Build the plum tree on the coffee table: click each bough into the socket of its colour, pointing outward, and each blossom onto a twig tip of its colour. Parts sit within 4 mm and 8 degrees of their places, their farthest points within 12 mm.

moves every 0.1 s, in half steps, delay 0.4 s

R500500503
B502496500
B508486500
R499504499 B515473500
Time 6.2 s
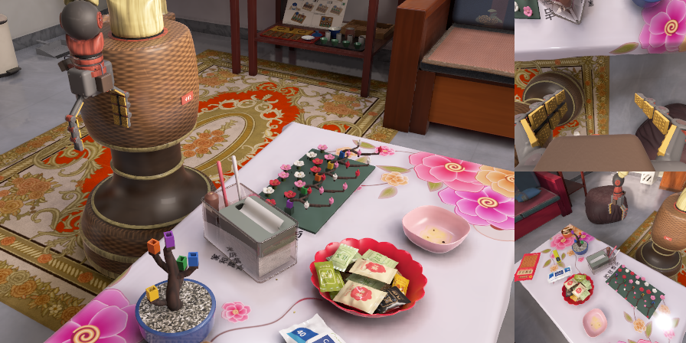C530 R404639540500600499451499413132e405487602

B521462500
B525454501
B527451501
B527451501
B525456500
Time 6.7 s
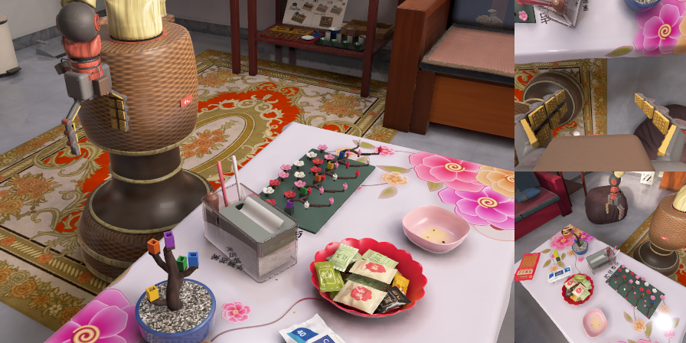C530 R405638532499600499451499413132e405487595

B520464500
B513476500
B506489500
hold
hold
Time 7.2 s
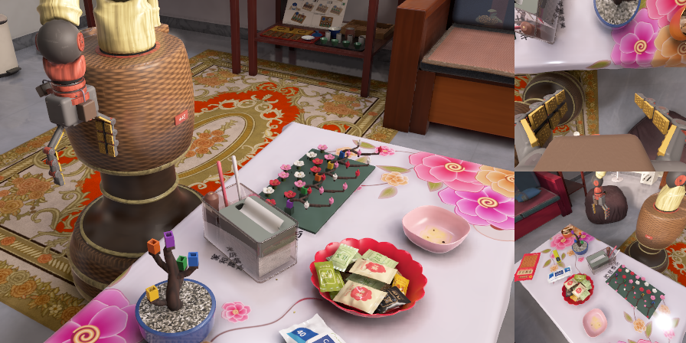C530 R404639502500600500451499413132e405487566

hold
hold
hold
hold
hold
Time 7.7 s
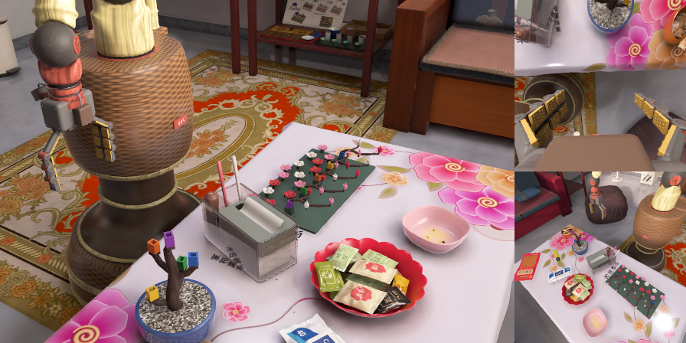C530 R404638498500600499451499413132e405486559

R506494506500500500460
R514488511500500500460
R533488526500500500460
R552492542
R570498554501500501460
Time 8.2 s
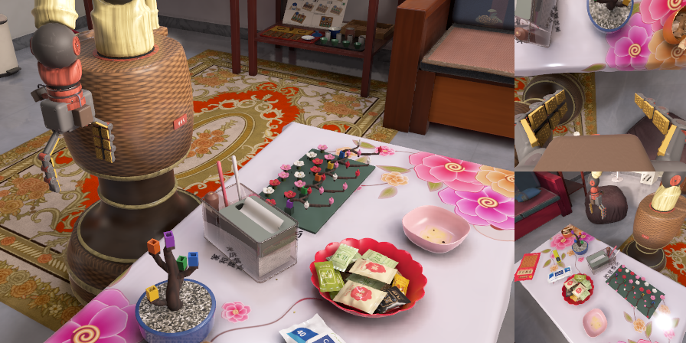C530 R405639498500600500451499413132e405487559

R580502558501502501460
R584504562501502501460
R584506565501500501460
R584508565503500500460
R586508564503502500460
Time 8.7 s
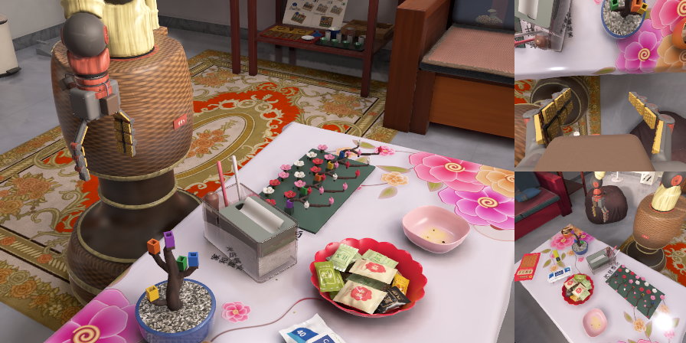C530 R418636507498600500450499413110e411483565

R586508564503502500460
R586510564503500500460
R586510564503500500464
R586512564
R586512564501502499500
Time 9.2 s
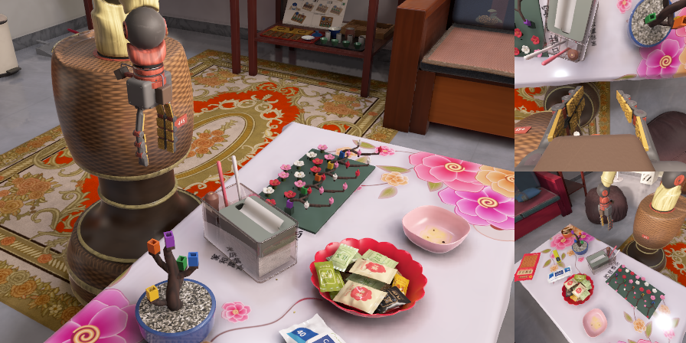C530 R442638524496600501449499414064e424481572

R586514564503502500500
R586514564
R584516562
R584516562503502500500
R586516561
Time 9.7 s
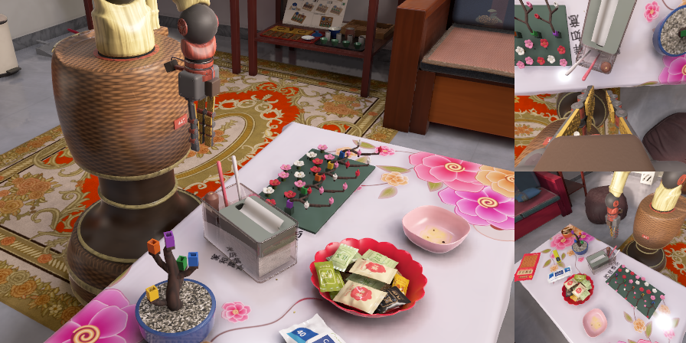C530 R465641541495600502448499414024e438482579

R587518562
R584520562503500500500
R584522562
R586522561503502500500
R584524560
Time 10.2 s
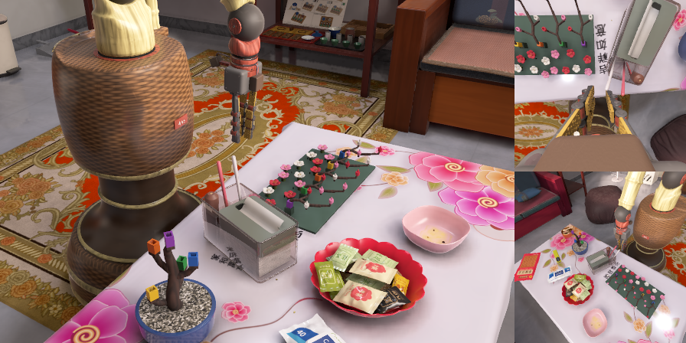C530 R489645558493600503448499415024e453485586

R584526560
R584530560503502500500
R583532558
R581536557
R580538558503502500500
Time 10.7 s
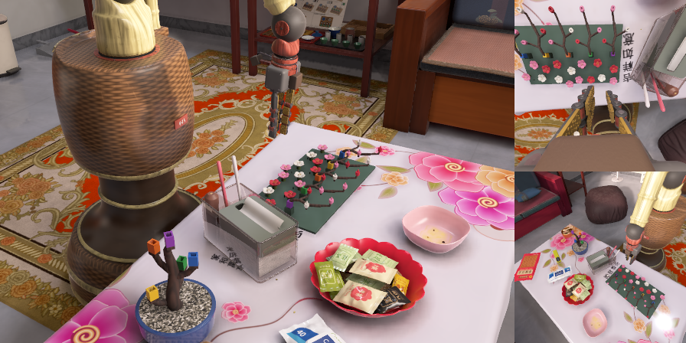C530 R512651575491600504447499415024e469492594

R579544557
R576552554
R570562549503500500500
R563570544
R547578532501502499500
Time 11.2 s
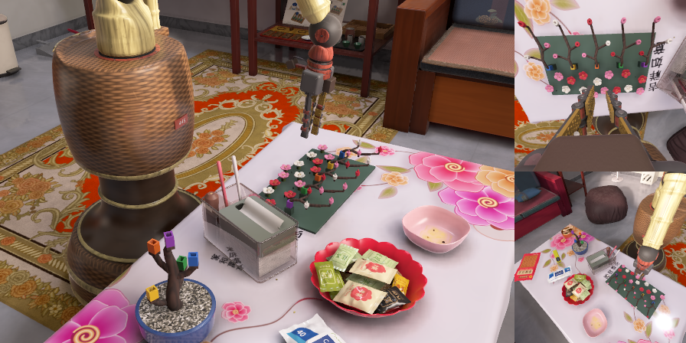C530 R535660591489599505446499416024e484504602

R531578522503502497500
R516562510
R504540501
R500520500
R497510500
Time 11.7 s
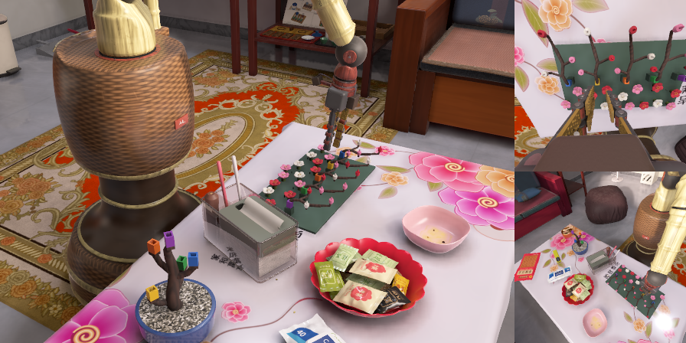C530 R551678602488599506445499416024e499523608

hold
R500502497500500500500
hold
R499500499
hold
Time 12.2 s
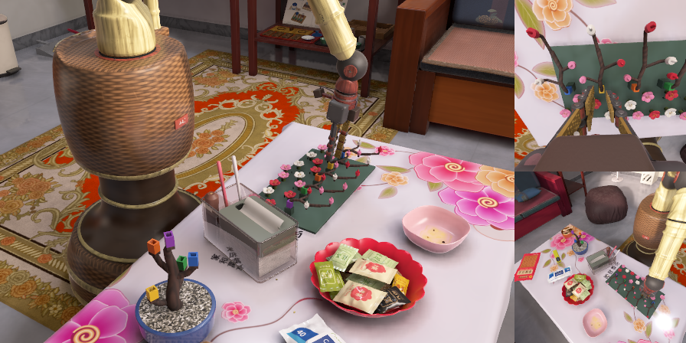C530 R553685604489599507445500416024e503531608

hold
R497500500
hold
R497500500
hold
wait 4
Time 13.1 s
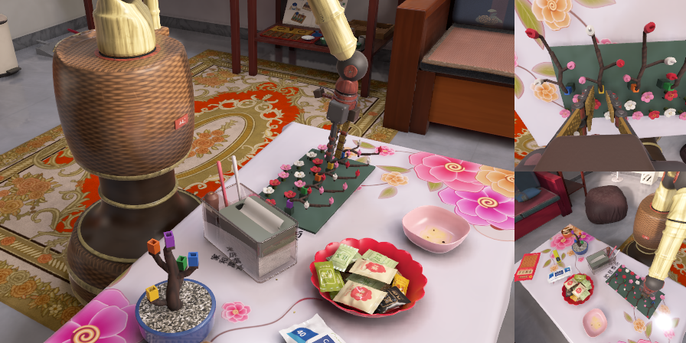C530 R552685603489599507445500416024e503531608

hold
R497508497
R499516496
R499526496
R499528499
R497526500
R499518499
R497510500
R499504499
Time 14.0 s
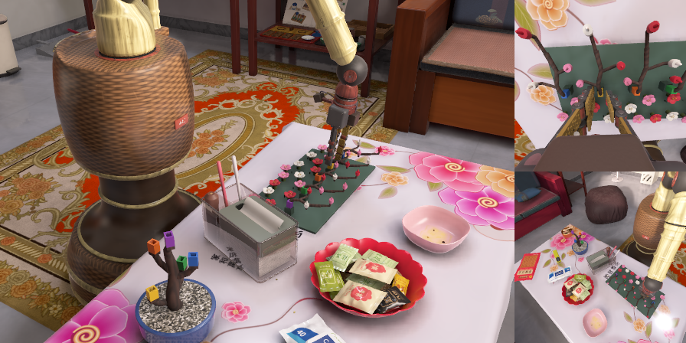C530 R552689603488599507445500416024e503534608

hold
R499500499500500500476
hold
hold
hold
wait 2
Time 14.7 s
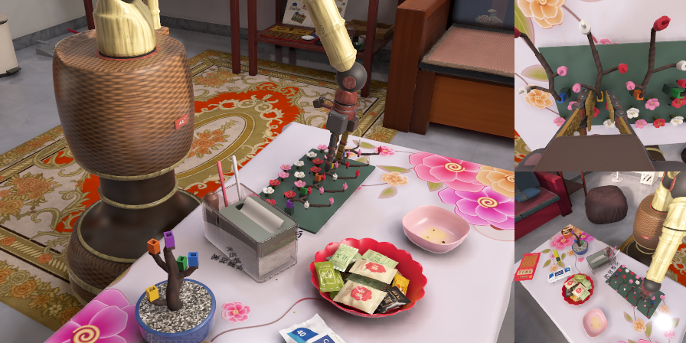C530 R552693602488599507445500416024e504538607

hold
hold
hold
hold
R500488500
R501476499
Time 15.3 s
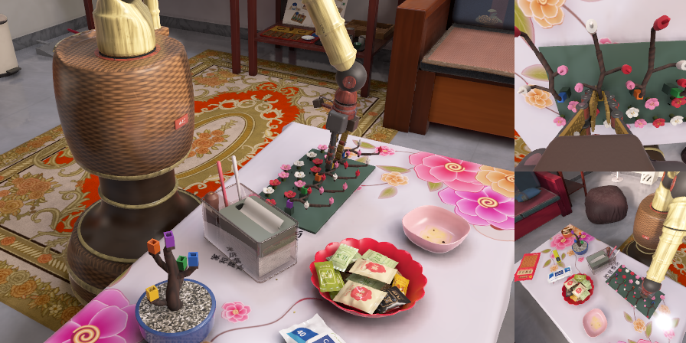C530 R552693603488599507445500416013e504537608

R499462496500502500500
R493456490499506499500
R476450471499514499500
R458448451497522500500
R445450436497528500500
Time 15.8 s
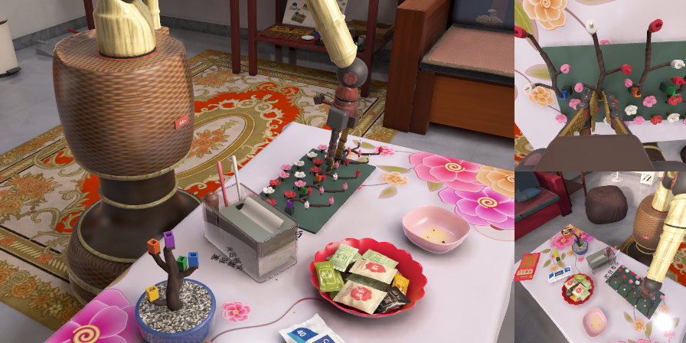C530 R553689602488599507445500417012e504535608

R440454427496530501500
R437458422496530501500
R437460422496530501500
R435464420496530501500
R437466419496528501500
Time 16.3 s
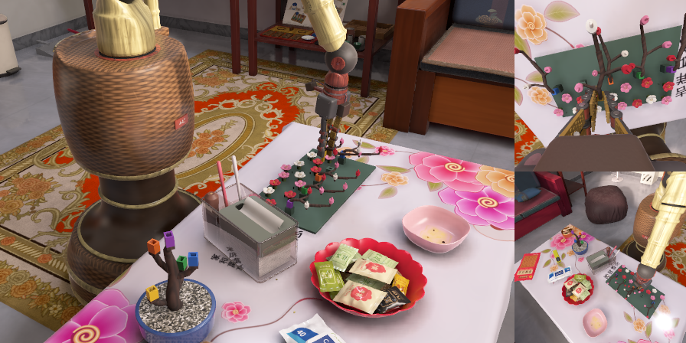C530 R543675591491599507430499428012e496521602

R437466416497528500500
R437468416497530500500
R437468416497530500500
R438470417497530503500
R439470416497530503500
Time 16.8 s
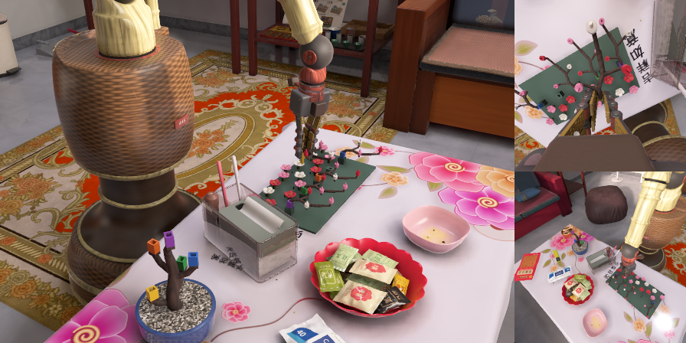C530 R526665569493600507413498450012e483509589

R438472415497530500500
R439472413497530500500
R438472415497530500500
R439472413497528500500
R441474415497528500500
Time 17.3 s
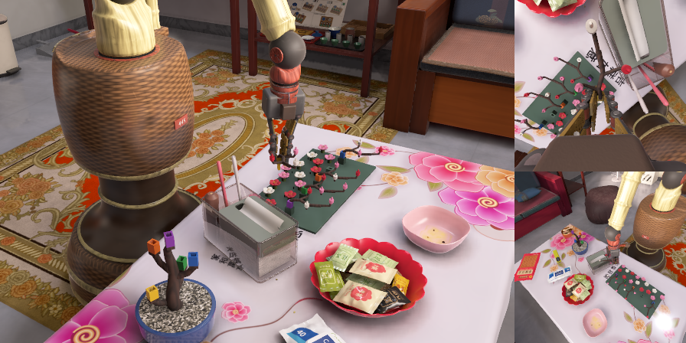C530 R509656546496600507403497477012e469501577

R441474415499530501500
R442476413499530501500
R442476413497530500500
R441476415497530500500
R441476412497530500500
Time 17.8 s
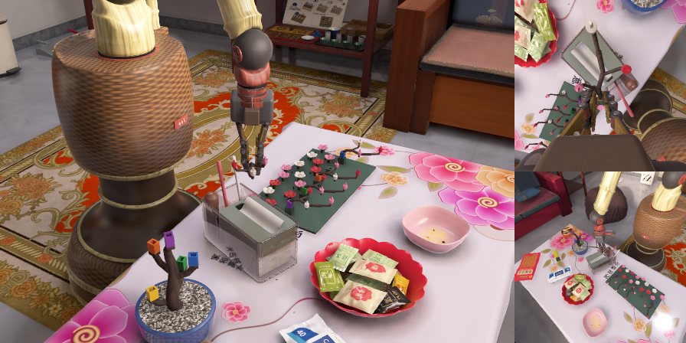C530 R492648523499600506400498505012e455497567

R444476412499530501500
R444480412499530501500
R444480412497530500500
R442480413499528499500
R444482412499528499500
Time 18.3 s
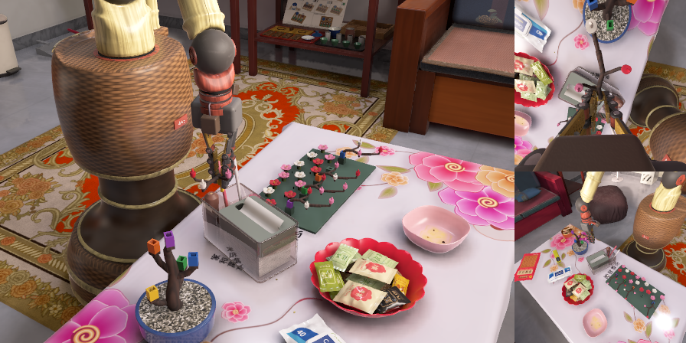C530 R476641499501600506406499533012e443496558

R444486412500530500500
R444488412499530501500
R445492410499530501500
R448498413499528499500
R458510428499524499500
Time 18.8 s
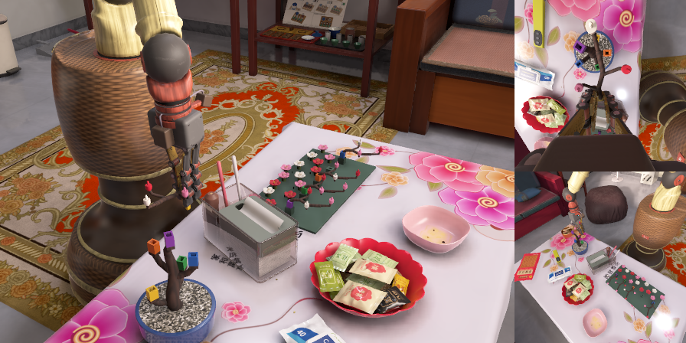C530 R460636474503600506419500558012e433500547

R468522450499518499500
R484546473499512501500
R494566492499506501500
R500584503
R500586503
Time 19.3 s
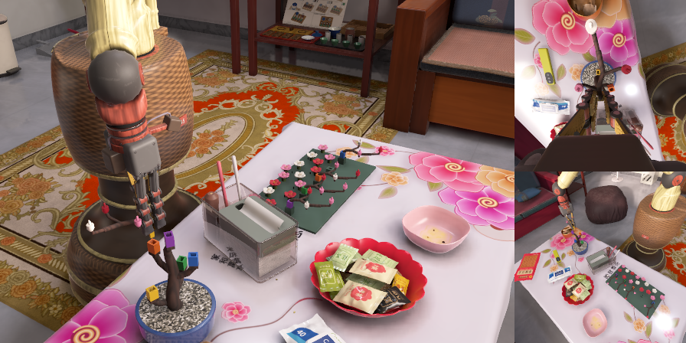C530 R446636451505600505436499577012e425511535

R499568504
R500542503
R500518503
R500508503
R500502503
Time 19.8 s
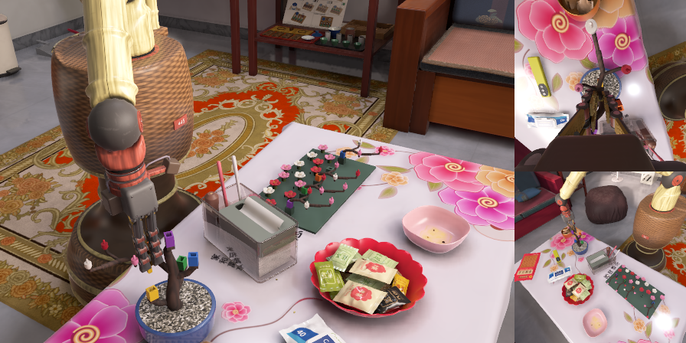C530 R445655449505600505439499579012e425524528

hold
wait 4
R501500504
hold
hold
hold
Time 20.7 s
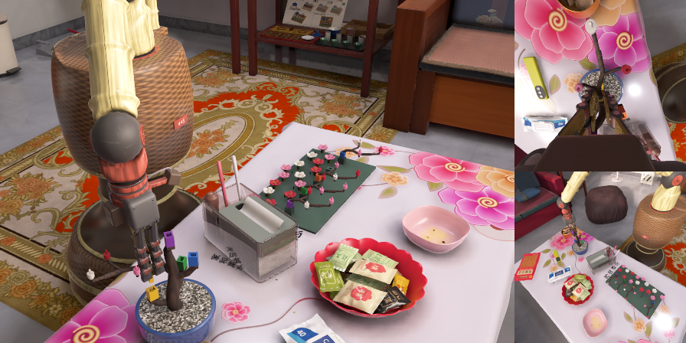C530 R445659449505600505439499579012e425527527

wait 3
R497504503503498500500
R496510501506498500500
R496518499506498500500
R497522500503498500500
R499522501
R499520501
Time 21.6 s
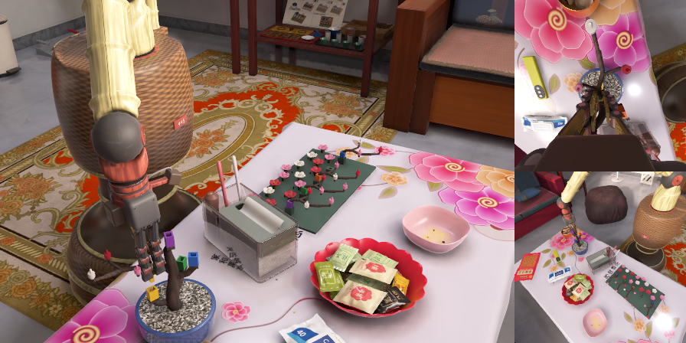C530 R445659449505600506438499579012e425528527

R499520501
R500520503
R500520503
R500522506
R499528507
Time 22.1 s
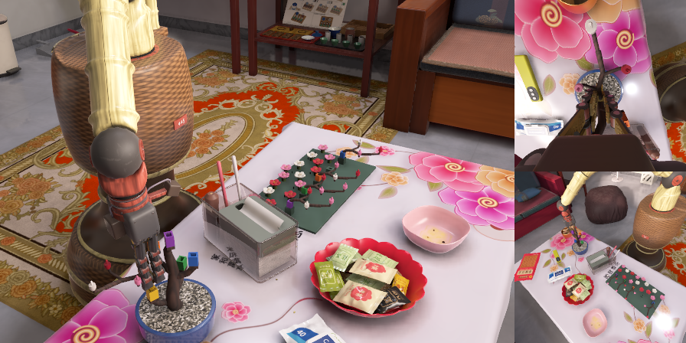C530 R445665449505600509437496578012e425533524

R497540511
R497550514
R497554514
R499556516
hold
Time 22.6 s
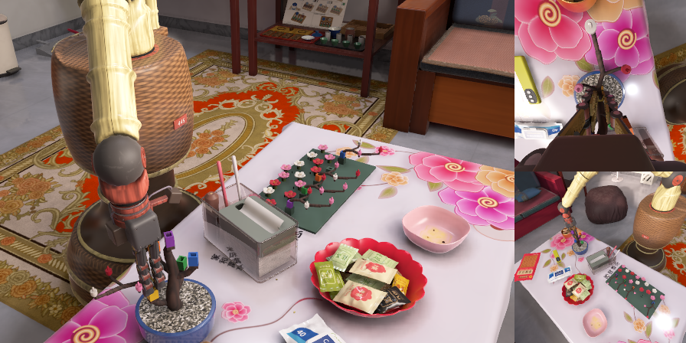C530 R445668449505600508438497578012e426536523

hold
R497550514
R497542511
R497526509
R500510506
R500502503
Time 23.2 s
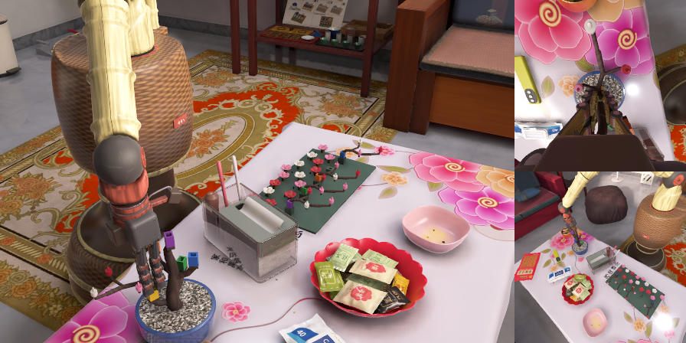C530 R445668449505600507438497578012e426537523

R500496503
R500494503
hold
hold
R500494503501498501512
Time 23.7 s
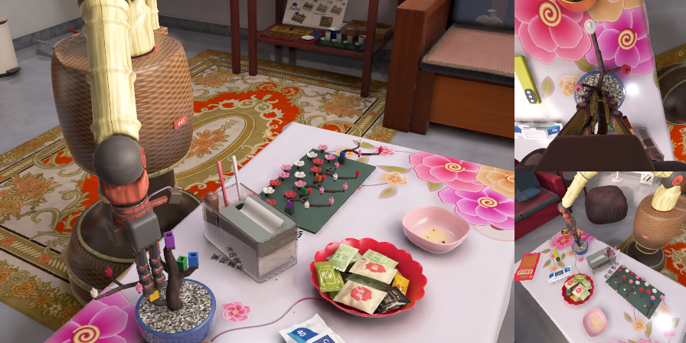C530 R445668449505600508437497578012e425536524

hold
hold
R499496501501500499500
hold
hold
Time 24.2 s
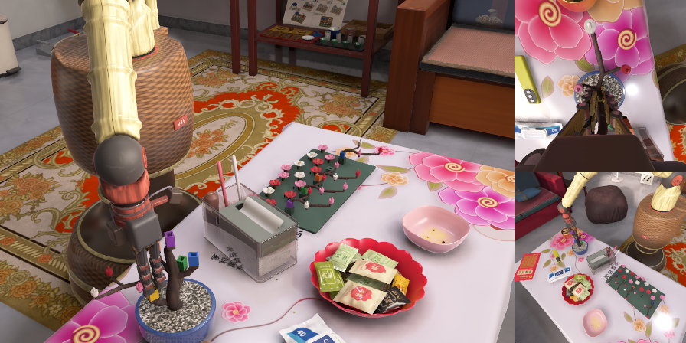C530 R445668449504600508437497578012e426535524

hold
hold
hold
hold
R499486501
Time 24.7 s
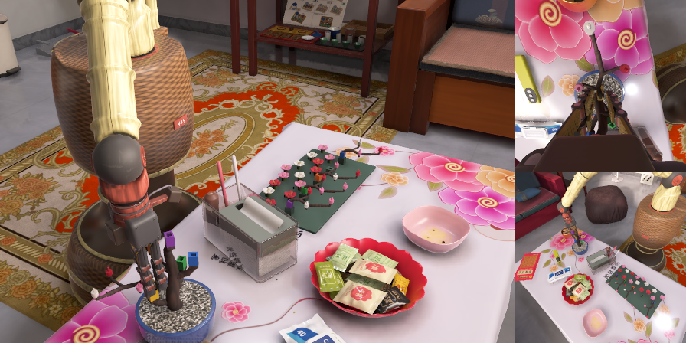C530 R445668449505600508437496578024e425535524

R499468501
R499438501
R499416501
R500400500
R500402503
R504422507501496501500
R512444517501492501500
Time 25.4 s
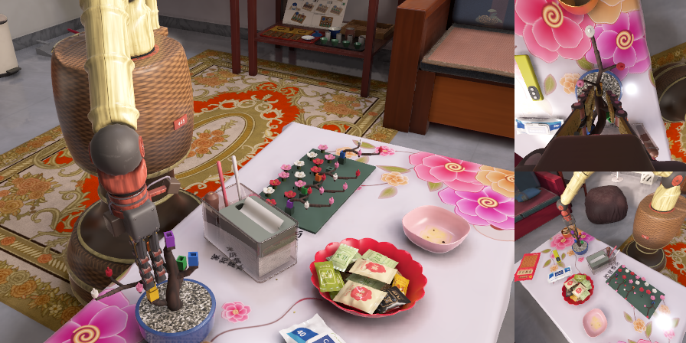C530 R445661449505600508437496578024e425530525

R526460539500484500500
R542466560499476499500
R552472578500468500500
R558476587500466500500
R561482590500466500500
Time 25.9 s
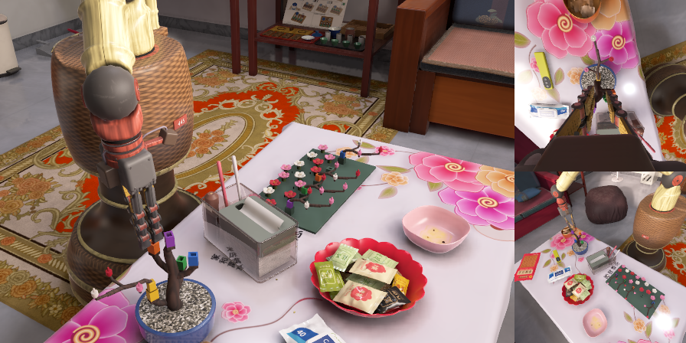C530 R446638450504600508435496576024e425515532

R562486591500466500500
R562494591500464500500
R562498591500464500500
R561502592501466499500
R561504590501466499500
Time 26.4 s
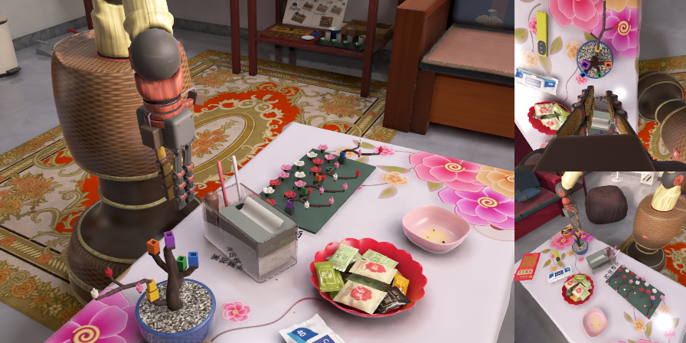C530 R460631470502600508416497555024e432501545

R561510590503466500500
R562514591503466500500
R562520591501464499500
R559524591501464499500
R559526588501466499500
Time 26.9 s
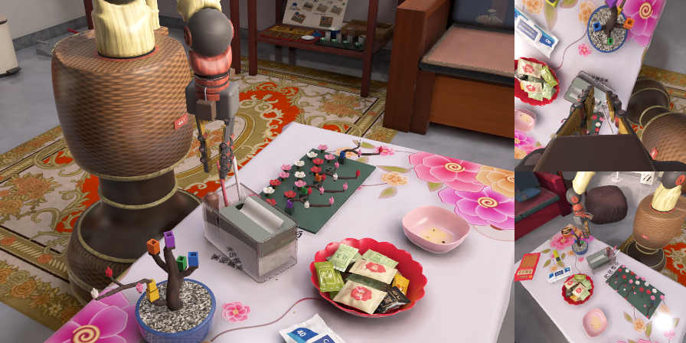C530 R478630495499600507403497524024e441493559

R561528587503466500500
R558536587503466500500
R556540585501466499500
R555544584503466497500
R555548581504466499500
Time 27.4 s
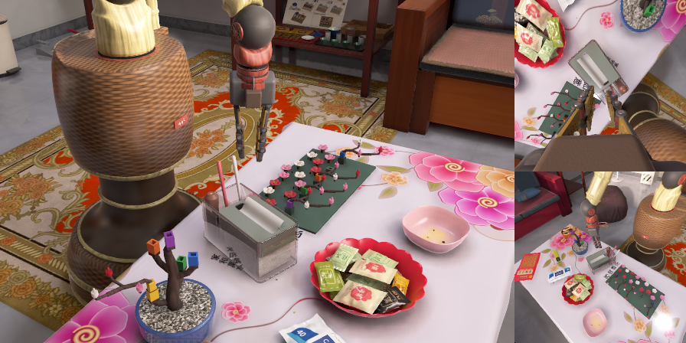C530 R495635519496600507400497491024e452492569

R555552578504464499500
R553556577504464499500
R549564576504466499500
R546570570503466497500
R543576564503466497500
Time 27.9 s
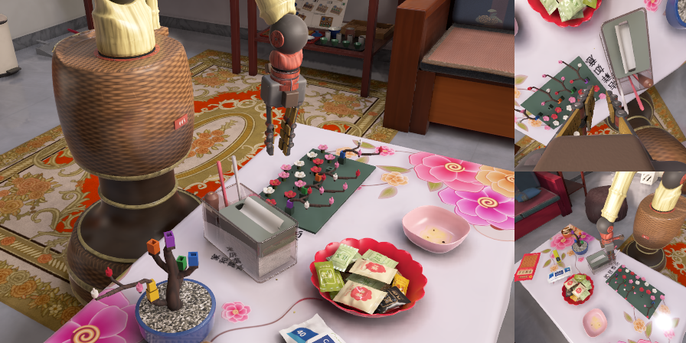C530 R511647542493599507409496459024e465497577

R539582557504466499500
R529586545504468499500
R519584532504472499500
R510566518503480497500
R503542506501490499500
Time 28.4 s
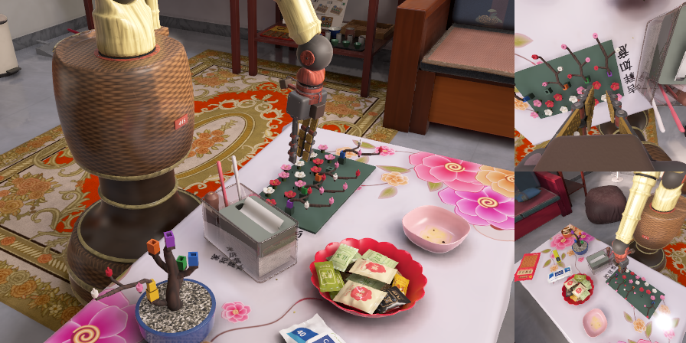C530 R525664562490599507428498431024e481510584

R499520499500496497500
R499510499
hold
hold
hold
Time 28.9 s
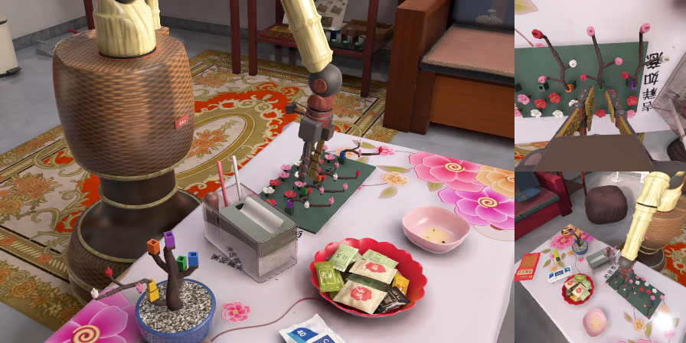C530 R530683570488599507445499417024e491525586

hold
hold
R496502496
hold
hold
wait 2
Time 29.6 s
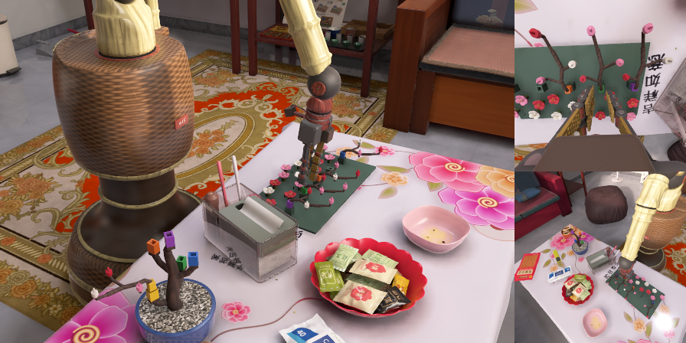C530 R530684570489599507445500416024e491526586

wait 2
R499508499
R501518499
R500530500
R501534499
R499530499
R499520499
R497512500
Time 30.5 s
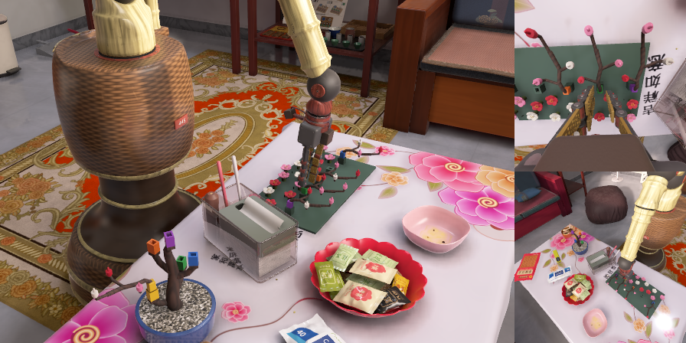C530 R530686569489599507445500416024e492528585

hold
hold
R500500500500500500476
R499500499
hold
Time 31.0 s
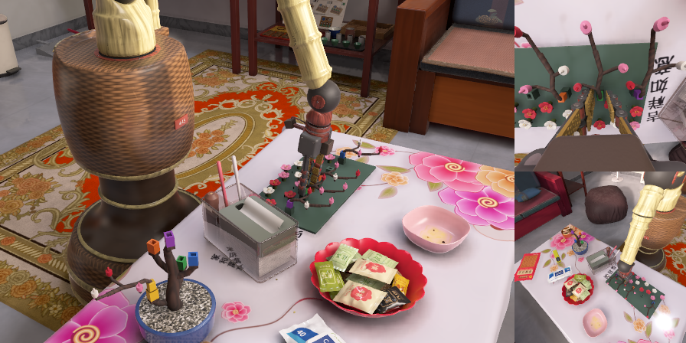C530 R530693569489599507445500416024e494533585

hold
hold
hold
hold
hold
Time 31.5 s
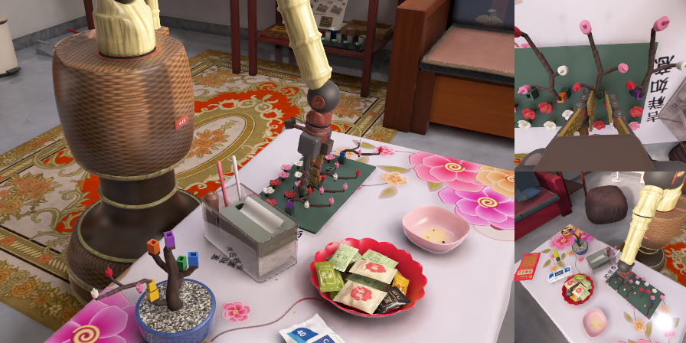C530 R530693569489599507445500416016e494533585

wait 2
R500488500
R501474499
R501460499
R499452496501496499500
R490438487501482499500
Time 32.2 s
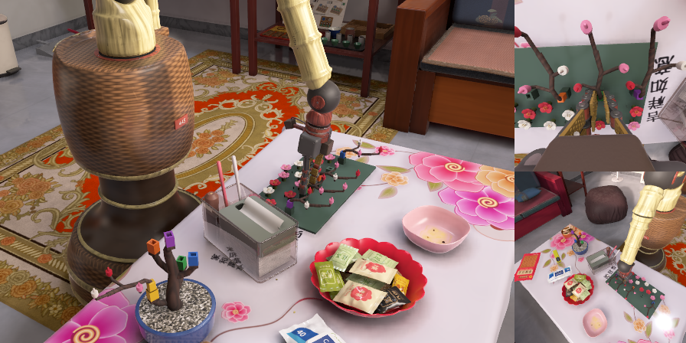C530 R530693569489599507445500416012e494533585

R480428475503470497500
R468428458501466496500
R460436444501464496500
R452446434501462499500
R449454429501462499500
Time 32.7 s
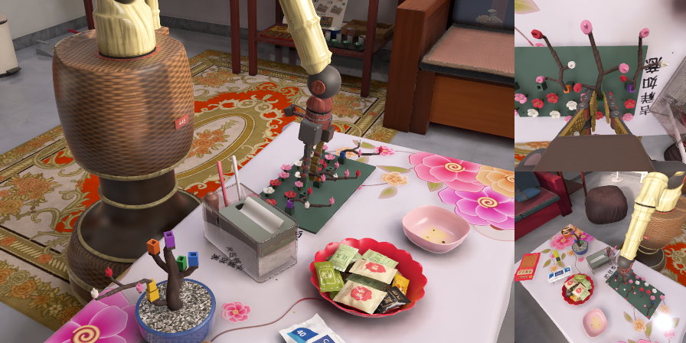C530 R530681568489599507450500413012e490523586

R447460426500462497500
R445464424500462497500
R444468423500462497500
R442472422499462499500
R442476422499462499500
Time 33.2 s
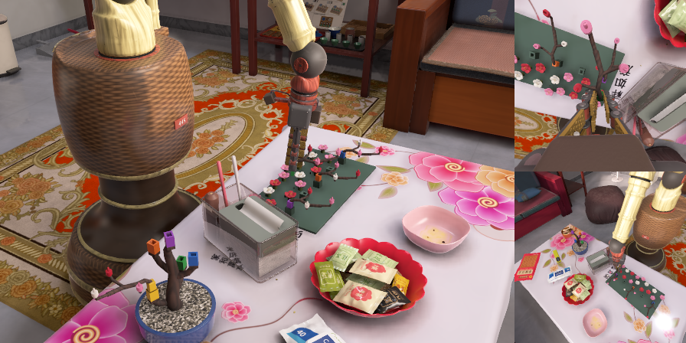C530 R519664552491599505483503402012e477509580

R442478422499462499500
R444480420497462497500
R444480420497462497500
R444482420499462499500
R444484420499460499500
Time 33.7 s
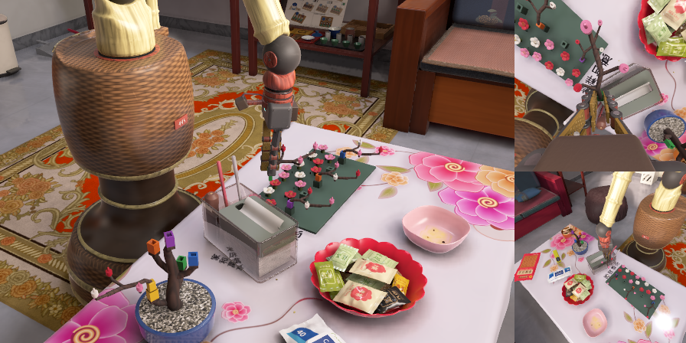C530 R504655531493600502519504402012e464502571

R442486422499460499500
R442488422497462500500
R444490420497462500500
R444492420497462500500
R442494422497462500500
